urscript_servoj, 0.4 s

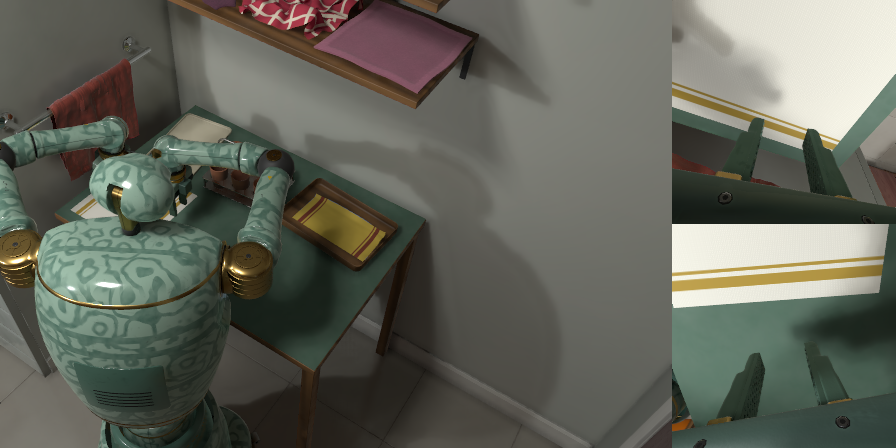R joints 107 12 -97 94 124 -100 45, 488 -3 86, 0 0 -100, 92 -39 0, 40. L joints 109 33 -102 93 118 -106 -20, 573 201 84, 9 19 -98, -92 39 -1, 39. Torso joints 215. Base. Camera -753 -345 1455, 66 -6 -75, 0 -100 8
servoj([1.8759, 0.2173, -1.7015, 1.6444, 2.1642, -1.7471, 0.7853]) # right
rq_move(163) # right
servoj([1.9034, 0.5845, -1.7748, 1.6204, 2.0537, -1.8539, -0.3439]) # left
rq_move(165) # left
set_torso([0.215])
set_base([0.000, 0.000, 0.0000])

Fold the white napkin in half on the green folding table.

servoj([1.8823, 0.0689, -1.7139, 1.4488, 2.1907, -1.7327, 0.8792]) # right
servoj([1.8595, 0.5591, -1.7327, 1.4458, 1.9393, -1.8653, -0.6261]) # left
set_base([0.000, 0.000, 0.0005])
